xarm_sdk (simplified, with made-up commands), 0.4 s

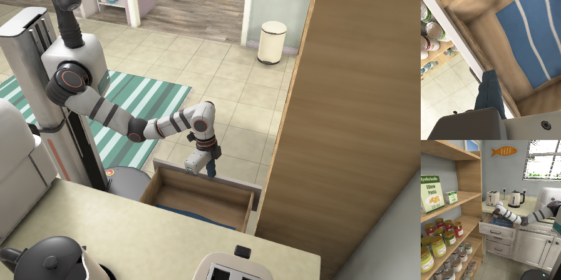R 555 -283 882, 17 -18 -97, -47 -88 8, 0. Camera 581 -948 1699, -4 71 -70, 100 8 3
arm.set_servo_cartesian([555.4, -283.5, 882.4, 175.3, -13.7, -27.3])
arm.set_gripper_position(0)

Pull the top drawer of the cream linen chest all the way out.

arm.set_servo_cartesian([566.1, -309.4, 834.2, 185.8, -12.5, -39.6])
